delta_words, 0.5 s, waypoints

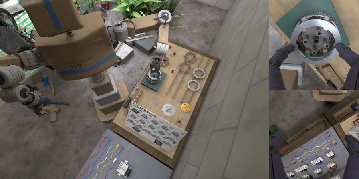R -472 686 179, 0 100 0, 93 0 36, 126, tips 0 -74 146, 0 74 147. L 133 988 569, 0 100 0, 49 0 -87, 86, tips 0 53 146, 0 -49 147. Base. Camera 1961, -4 92 39, 100 4 0

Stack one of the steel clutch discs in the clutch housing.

R right 0 tipaway 0 L right 1 down 36 near 2 close 15t500487500i500522499 B500500500
